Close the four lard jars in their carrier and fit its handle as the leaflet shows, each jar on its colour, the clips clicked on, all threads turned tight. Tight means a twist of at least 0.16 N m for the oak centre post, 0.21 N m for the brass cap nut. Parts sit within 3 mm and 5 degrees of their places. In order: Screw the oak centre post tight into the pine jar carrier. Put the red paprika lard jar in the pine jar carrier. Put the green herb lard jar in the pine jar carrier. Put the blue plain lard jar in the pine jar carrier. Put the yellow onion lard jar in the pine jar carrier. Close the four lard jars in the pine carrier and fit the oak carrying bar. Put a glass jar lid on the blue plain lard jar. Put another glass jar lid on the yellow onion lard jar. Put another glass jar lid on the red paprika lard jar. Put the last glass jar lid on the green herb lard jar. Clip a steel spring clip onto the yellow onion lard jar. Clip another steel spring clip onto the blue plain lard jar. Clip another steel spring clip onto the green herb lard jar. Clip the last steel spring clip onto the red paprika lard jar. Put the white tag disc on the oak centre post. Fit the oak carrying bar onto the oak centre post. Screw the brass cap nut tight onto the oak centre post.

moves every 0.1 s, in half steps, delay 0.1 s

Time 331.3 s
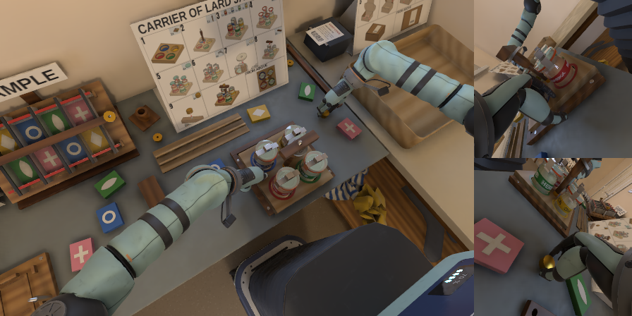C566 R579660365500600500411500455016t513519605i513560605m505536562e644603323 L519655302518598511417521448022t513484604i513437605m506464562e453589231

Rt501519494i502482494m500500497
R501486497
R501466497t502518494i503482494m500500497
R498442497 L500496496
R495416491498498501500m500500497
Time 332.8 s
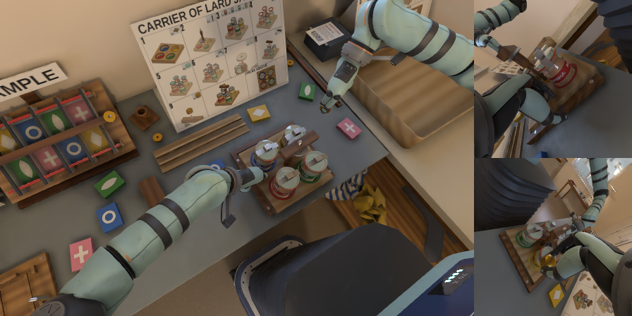C566 R561621341500600500441500420011t513523604i513556605m505538553e638587333 L518655301518598511417521448022t513484604i513437605m506464562e453589231

R451464432500464500500
R451464432498462501500
R452470433498464501500
R455482438500468500500
R467500454500476500500
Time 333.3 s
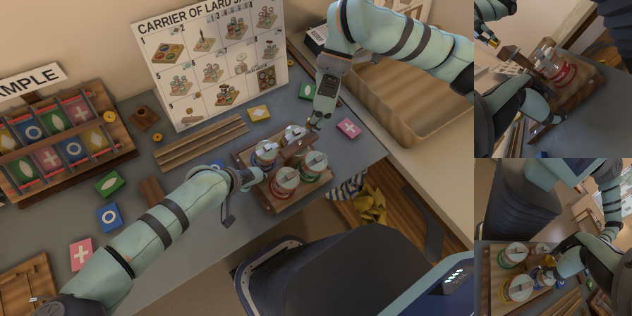C566 R547612323500600500472500404011t513523604i513556605m505538553e620583337 L518655301518598511417521448022t513484604i513437605m506464562e453589231

R485518476498488501500
R498522492499496503500e492526491
hold
R503500498
L502498499
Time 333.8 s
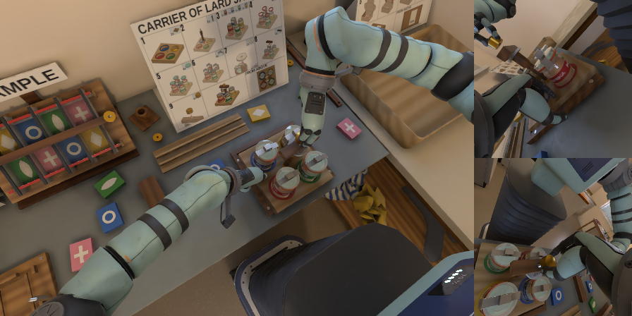C566 R542615317500600499484499401011t513523604i513556605m505538553e613586335 L518655301518598511417521448022t513484604i513437605m506464562e453589231

hold
L501500497
L502504499
L502506499
L502508499
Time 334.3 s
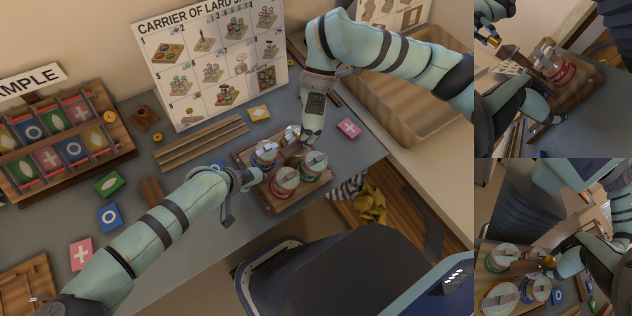C566 R542615316499600499484499401011t513523604i513556605m505538553e613586335 L518656301518598511417521448022t513484604i513437605m506464562e453590231

L502508499
hold
L502508499
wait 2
L502510499
R504498502499500506500t503517494 Li500499501
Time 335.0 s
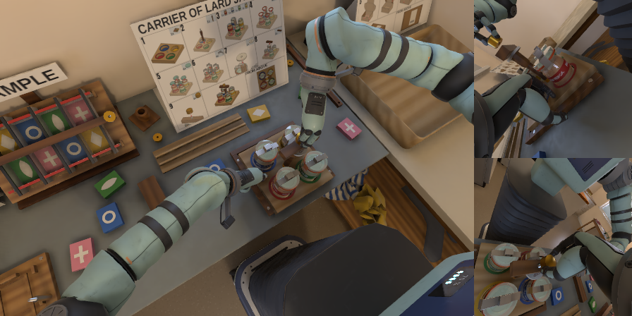C566 R542615316499600500484499401011t513523604i513556605m505538553e613586335 L518656301519598511417522448022t513484604i513437605m506464562e453591230

R507500503498500508500
R507502503498500508500 L502508499
R506504501500500507500
R504506502
R503508501
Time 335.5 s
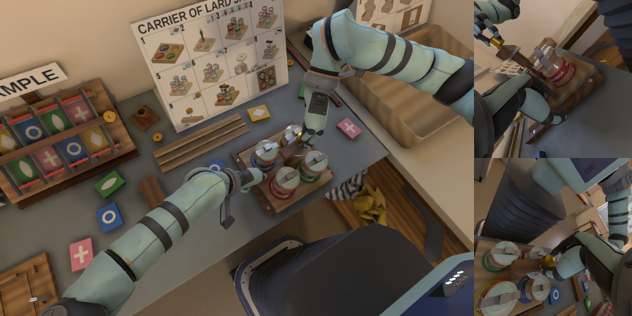C566 R543616317493600499484498401011t514523604i513556605m505538553e616589335 L518656301519598512417522448022t513485604i513437605m506464562e453591230

R502508499
R502506499
R502496499
hold
hold
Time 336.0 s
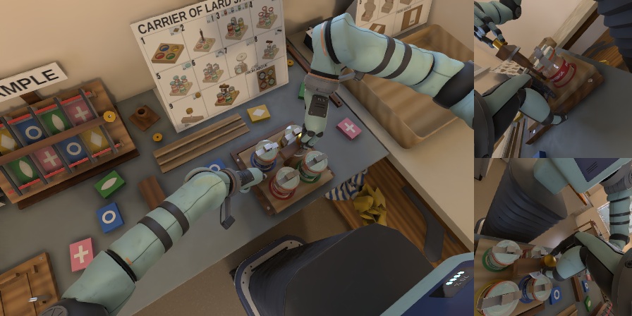C566 R543618317493600499484498401011t514523604i513556605m505538553e617590334 L518656301519598512417522448022t513485604i512437605m506464562e453591230

hold
hold
hold
R503498501500502500500t500516495i502484495
R503500501501512502500t500514496i502486496
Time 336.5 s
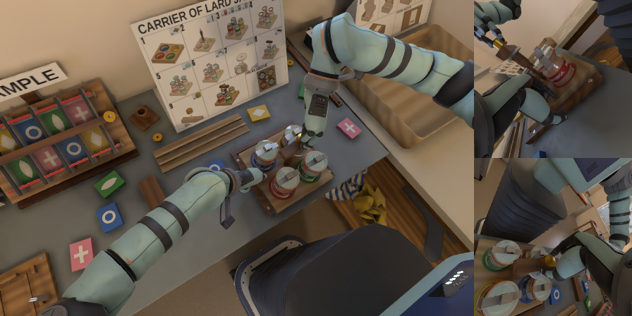C566 R543618317493600499484498401011t514523604i513556605m505538553e617590334 L518656301519598512417522448022t513485604i513437605m506464562e453591230

R502500499501522502500t500513497i501487497
R502500499498530501500t500512498i501488497 Li501499500
R500500500498536501500t500511498
R500500500500544500500i502489497
R500500500500552500500t501511497
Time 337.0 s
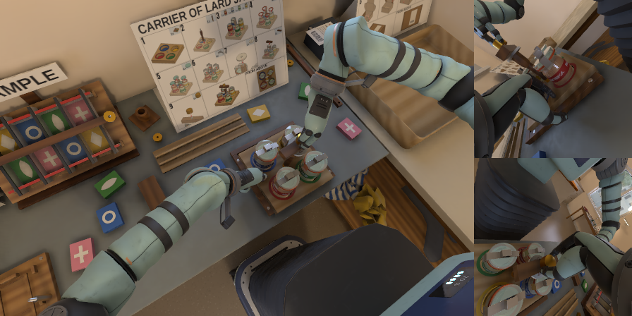C566 R543618317492600500462497407011t513523604i513556605m505538553e622592333 L518656301519598512417522448022t513485604i513436605m506464562e453591230

R502500499500568500500i501489497
R503500501500584500500t501510497
R502498499501588502500i501489497
R502498499501588502500t500509498
R502498499500590500500 Li500500501
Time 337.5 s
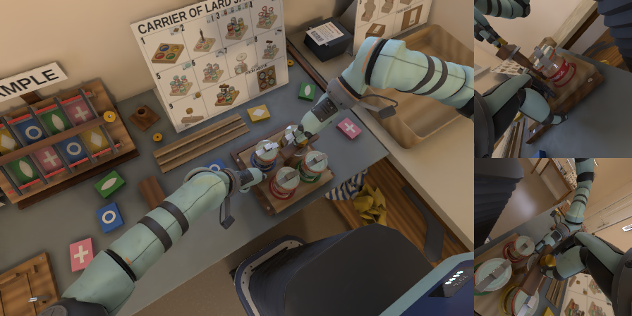C566 R542618317495600506412498452011t514523604i513557605m505538553e634594331 L518656301519598512417522448022t513485604i513436605m506464562e453591230

R502498499500590500500
R500500500501588502500
R501500502501590502500
R501500502501590502500
R501502502500586500500
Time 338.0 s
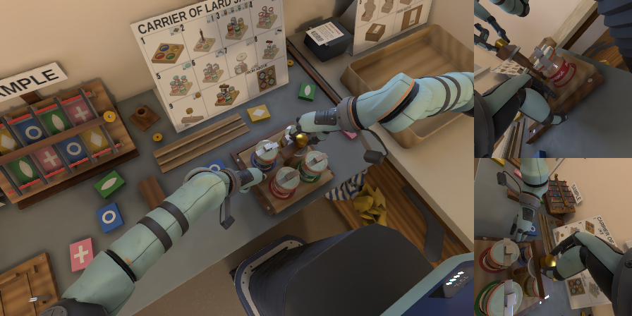C566 R542619316501600507406498535011t513523604i513557605m505538553e631593332 L518656301519598512417522448022t513485604i513436606m506464562e453591230

R501500502500574500500
R501498502502558499500
R501498502502532499500 Li500501500
hold
R504498502500502500500
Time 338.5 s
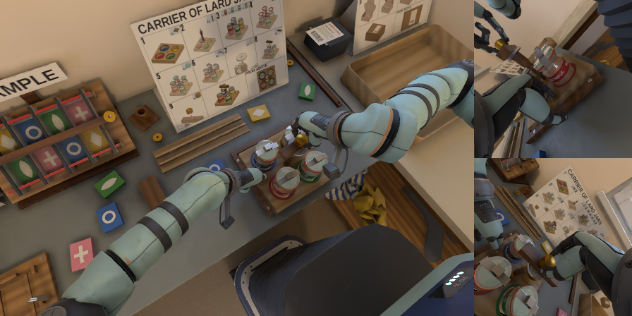C566 R542619316505600506442498582011t513523605i513556605m505538553e616589334 L518656301519598512417522448022t513485604i513436606m506464562e453591230

hold
R503500501
R503500501498500501500t500507498i500493498
R504500502491496505500t500503499i500497499
R504500502487488510500t500499500i500501500 Li501501500
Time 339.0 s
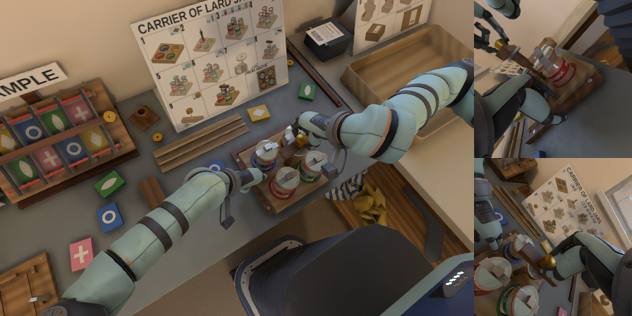C566 R542619316505600506443498582012t513522605i513556605m505538553e616589334 L518656301519598512417522448022t513485604i512436605m506464562e453591230

R506500501491470508500t500499500 L503510501
R506498501497450502500t500498500i500502500
R503498501500428500500t500498500i500502500
R502498499498412501500t500496500i500504500e558510488
R502496499498406501500i501504500
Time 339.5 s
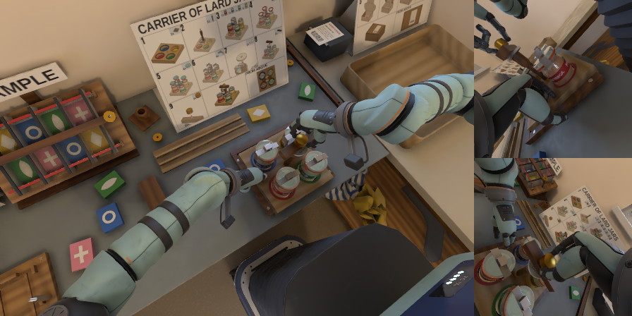C566 R542619317501600500417501555016t513520605i513559605m505538553e628594332 L518656301519598512417522448022t513485604i513437605m506464562e453591230

R501496502499406503500 L502508499
R501496502499406503500t500498500i500501500m500499503e511498498
R500496500499404503500m500500505
R500496500498404501500m500500505e469496507
R500496500498406501500m500500505 Li500500501
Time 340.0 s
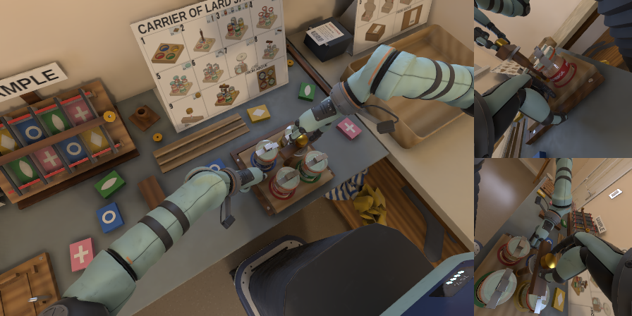C566 R543619317500600500405501469021t513516605i513563605m505537556e634593332 L518656301519598511417522448022t513485604i513437605m506464562e453591230

R500494500498406501500m500500504
R500496500500406500500m500500503
R500496500500406500500m500500502e425478511
R502496499499408498500
R502496499501422497500 Li500499500
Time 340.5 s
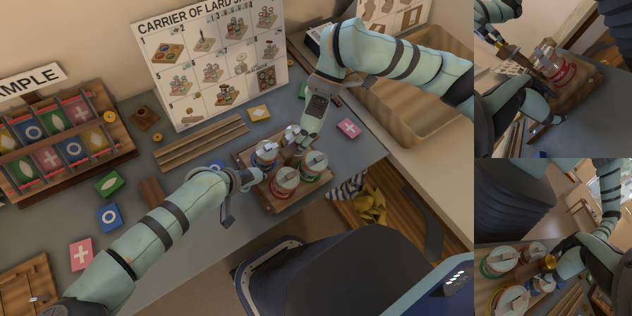C566 R543618317499600500466500406021t513516605i513563605m505537562e618589335 L518656301519598511417522448022t513485604i513437606m506464562e453591230

R500496500502440499500
R502498499500466500500 Li499499500
R502498499
hold
hold
